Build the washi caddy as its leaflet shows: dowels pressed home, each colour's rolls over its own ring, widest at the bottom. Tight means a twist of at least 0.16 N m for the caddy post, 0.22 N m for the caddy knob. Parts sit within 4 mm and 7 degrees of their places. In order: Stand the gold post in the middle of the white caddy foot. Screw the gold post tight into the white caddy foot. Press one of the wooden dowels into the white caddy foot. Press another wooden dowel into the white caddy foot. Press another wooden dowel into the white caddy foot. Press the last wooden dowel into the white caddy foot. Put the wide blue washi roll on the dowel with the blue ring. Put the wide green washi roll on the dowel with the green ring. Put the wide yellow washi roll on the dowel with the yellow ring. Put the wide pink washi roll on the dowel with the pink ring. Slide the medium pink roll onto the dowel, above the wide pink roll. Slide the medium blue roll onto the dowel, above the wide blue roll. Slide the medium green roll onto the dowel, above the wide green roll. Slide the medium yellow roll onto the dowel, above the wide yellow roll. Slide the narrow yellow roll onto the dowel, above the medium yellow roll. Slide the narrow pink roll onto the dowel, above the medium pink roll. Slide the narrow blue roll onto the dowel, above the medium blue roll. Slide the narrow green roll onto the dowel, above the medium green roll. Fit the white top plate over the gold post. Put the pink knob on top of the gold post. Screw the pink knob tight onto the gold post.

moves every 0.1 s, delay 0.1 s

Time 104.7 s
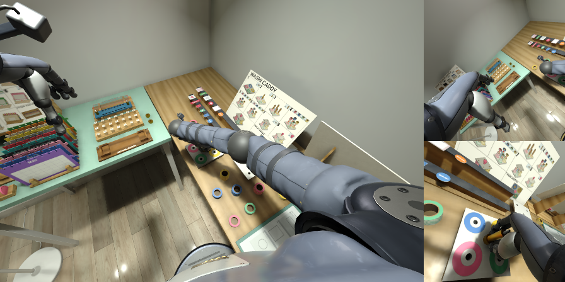C552 R493674371501600499599500517010t511534623i523562625m505554622r490543556l478542551e526597319 L426559316500600500534500406096t515512623i521394624m504394625r487393622l472396602e373538247 E480552

R501499505501506500500t515520493m500499500
hold
hold
R501500501500500500500
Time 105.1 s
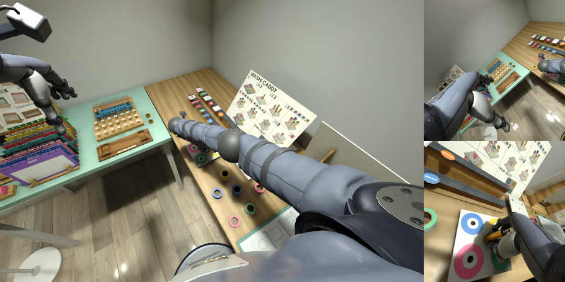C552 R493673371501600499600499507008t511535623i523563625m505554622r490543556l478542551e519593317 L426559316500600500534500406096t515512623i521394624m504394625r487393622l472396602e373538247 E480552

hold
hold
Rt511517493i499486495m500500499
hold
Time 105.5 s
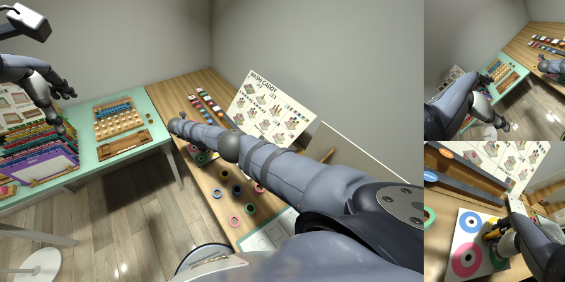C552 R493674370501600498600499507006t516536623i522562625m505553622r490543556l478542551e519593317 L426559316500600500534500406096t515512623i521394624m504394625r487393622l472396602e373538247 E480552

Rt508515494i499488496
Rt504507497i499494498
R501500505t499500500i499500500m500500501
Rt500499500i500502500m500502501
Rt501498500i500503500m500503501
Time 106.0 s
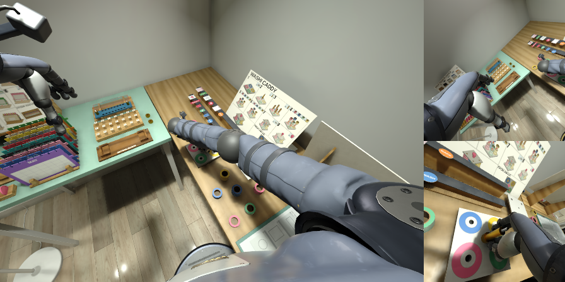C552 R493674370501600499600499507009t514534623i522563625m505554622r490543556l478542551e518593317 L426559316500600500534500406096t515512623i521394624m504394625r487393622l472396602e373538247 E480552

Rt502497500i500504500m500505500
Rt502490500i500510500m500512501r500499502l500499502
R500500502t502488501i501508501m500512503r500499504l500499503
Rt502489501i501504501m501511503r500497505l501498506
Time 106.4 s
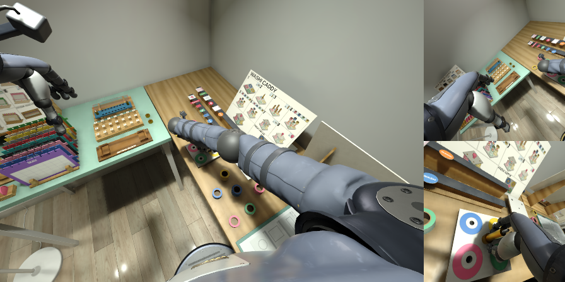C552 R493674371501600499600499507028t515526624i523572625m505564623r490542558l478541552e518593317 L426559315500600500534500406096t515512623i521394624m504394625r487393622l472396602e373538246 E480552

Rt500495500m501506502r500499506l500500504
Rt499500500l500500502
Rr500500504l500500502
Rm500501501r500500502
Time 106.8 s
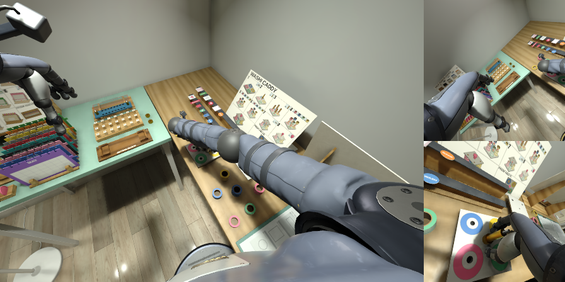C552 R493674371501600499600499507035t515521624i523572626m506570625r490541563l478540556e518593317 L426559315500600500534500406096t515512623i521394624m504394625r487393622l472396602e373538246 E480552

Rr500500502
Rm500501500l500500502
Rr500500501
R500491501501500501500
R500476503l501499501
R501461504500495500500
